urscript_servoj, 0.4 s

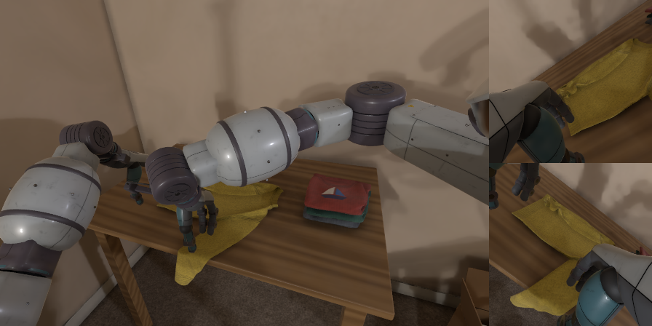R joints 132 0 -97 96 72 -101 129, 649 237 77, -12 7 -99, 82 -55 -14, 54, tips 21 21 153, 30 96 155, 6 96 155. L joints 90 48 -30 87 72 -82 -16, 856 363 112, -1 1 -100, -80 60 1, 56, tips 22 -20 153, 30 -96 154, 6 -97 154. Torso joints 263. Base. Camera 139 238 551, 85 -23 -48, -29 -96 -5
servoj([2.3064, -0.0057, -1.6937, 1.6811, 1.2623, -1.7661, 2.2501]) # right
rq_move(139) # right
set_thumb([0.021, 0.021, 0.153]) # right
set_index([0.030, 0.096, 0.155]) # right
set_middle([0.006, 0.096, 0.155]) # right
servoj([1.5703, 0.8347, -0.5267, 1.5246, 1.2501, -1.4234, -0.2774]) # left
rq_move(135) # left
set_thumb([0.022, -0.020, 0.153]) # left
set_index([0.030, -0.096, 0.154]) # left
set_middle([0.006, -0.097, 0.154]) # left
set_torso([0.263])
set_base([0.000, 0.000, 0.0000])

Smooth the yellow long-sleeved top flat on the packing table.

servoj([2.2420, -0.0553, -1.6850, 1.6034, 1.2364, -1.7562, 2.2491]) # right
set_thumb([0.021, 0.022, 0.153]) # right
servoj([1.5716, 0.8346, -0.5266, 1.5259, 1.2502, -1.4246, -0.2760]) # left
rq_move(134) # left
set_thumb([0.021, -0.020, 0.153]) # left
set_torso([0.262])
set_base([0.000, 0.000, -0.0001])
